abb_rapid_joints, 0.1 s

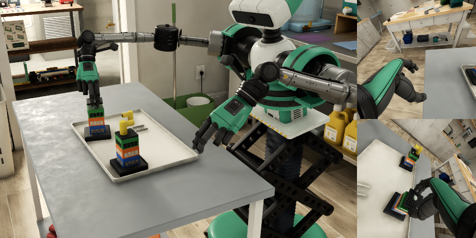R joints 110 32 -94 41 129 -81 -70, 668 -220 148, 2 0 -100, 20 98 0, 51, tips 15 13 125, 24 79 125, 6 79 125, -10 43 56, -22 42 51. L joints 56 93 -27 120 80 -66 67, 510 347 209, 19 -36 -91, -89 -45 -1, 71, tips 15 -3 124, 24 -90 125, 6 -90 125, -10 -41 66, -21 -39 60. Torso joints 182. Base. Camera 962 1161 685, -38 -83 -41, -91 42 -1
T_ROB_R: MoveAbsJ [110.1,31.6,-94.3,40.9,129.0,-80.9,-70.4], vmax, fine, tool0;
T_ROB_R: g_MoveTo 51.2;
T_ROB_R: Set_thumb [15.1,12.6,124.5];
T_ROB_R: Set_index [24.0,78.6,125.2];
T_ROB_R: Set_middle [6.3,78.9,125.3];
T_ROB_R: Set_ring [-10.1,43.0,55.8];
T_ROB_R: Set_little [-22.1,42.0,51.0];
T_ROB_L: MoveAbsJ [56.1,93.4,-26.5,120.3,80.3,-65.8,66.7], vmax, fine, tool0;
T_ROB_L: g_MoveTo 71.3;
T_ROB_L: Set_thumb [15.3,-3.4,124.3];
T_ROB_L: Set_index [23.9,-89.9,125.3];
T_ROB_L: Set_middle [6.2,-89.5,125.0];
T_ROB_L: Set_ring [-9.9,-40.6,66.4];
T_ROB_L: Set_little [-21.5,-38.8,59.6];
Set_torso [182.0];
Set_base [0.0,0.0,0.0];

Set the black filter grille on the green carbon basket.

T_ROB_R: MoveAbsJ [108.8,32.4,-94.1,42.4,128.6,-79.5,-70.6], vmax, fine, tool0;
T_ROB_R: g_MoveTo 36.6;
T_ROB_R: Set_thumb [16.0,27.8,123.3];
T_ROB_R: Set_index [23.4,70.8,124.6];
T_ROB_R: Set_middle [6.1,72.6,124.0];
T_ROB_R: Set_ring [-10.4,42.4,56.0];
T_ROB_R: Set_little [-21.5,41.5,51.3];
T_ROB_L: g_MoveTo 71.6;
T_ROB_L: Set_thumb [15.4,-3.3,124.4];
T_ROB_L: Set_index [24.0,-90.4,125.2];
T_ROB_L: Set_middle [6.3,-90.0,125.0];
T_ROB_L: Set_ring [-9.9,-40.7,65.9];
T_ROB_L: Set_little [-21.3,-38.7,59.7];
Set_base [0.0,-0.1,0.0];
